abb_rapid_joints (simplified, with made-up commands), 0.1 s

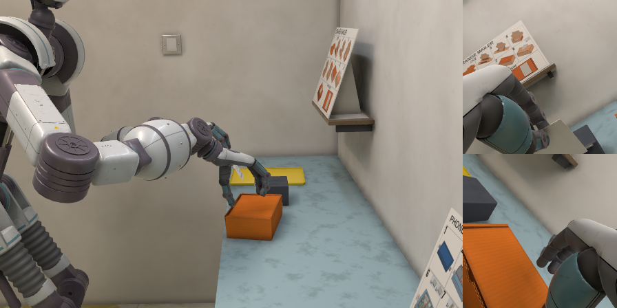R joints 69 54 -69 118 25 -56 51, 687 -149 887, 21 1 -98, 92 35 20, 74, tips 21 11 153, 30 105 155, 6 105 154. L joints 12 23 -13 131 -14 -39 32, 629 167 940, 70 -7 -71, -70 6 -71, 0, tips 22 -50 152, 30 -66 154, 6 -65 154. Torso joints 495. Base. Camera 604 -1655 1388, 3 97 -24, 100 -4 -3
T_ROB_R: MoveAbsJ [69.3,53.8,-68.6,118.2,24.8,-56.2,50.8], v10, fine, tool0;
T_ROB_R: g_MoveTo 74.2;
T_ROB_R: Set_thumb [21.4,10.6,153.1];
T_ROB_R: Set_index [29.8,105.0,154.8];
T_ROB_R: Set_middle [5.9,105.5,154.3];
T_ROB_L: MoveAbsJ [12.2,22.9,-13.4,131.4,-13.8,-39.3,32.5], v10, fine, tool0;
T_ROB_L: g_MoveTo 0.0;
T_ROB_L: Set_thumb [21.7,-50.1,152.4];
T_ROB_L: Set_index [29.9,-66.1,153.8];
T_ROB_L: Set_middle [5.8,-65.2,154.0];
Set_torso [494.6];
Set_base [0.0,0.0,0.0];

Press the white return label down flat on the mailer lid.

T_ROB_R: MoveAbsJ [77.7,55.3,-73.1,109.9,49.2,-46.2,27.6], v400, fine, tool0;
T_ROB_R: Set_thumb [21.8,10.8,153.0];
T_ROB_R: Set_middle [5.9,104.8,154.1];
T_ROB_L: MoveAbsJ [12.2,22.9,-13.4,131.4,-13.7,-39.3,32.5], v10, fine, tool0;
T_ROB_L: Set_thumb [22.5,-60.6,148.8];
T_ROB_L: Set_index [29.4,-60.1,151.2];
T_ROB_L: Set_middle [5.8,-60.3,151.8];
Set_base [0.0,-0.1,0.0];
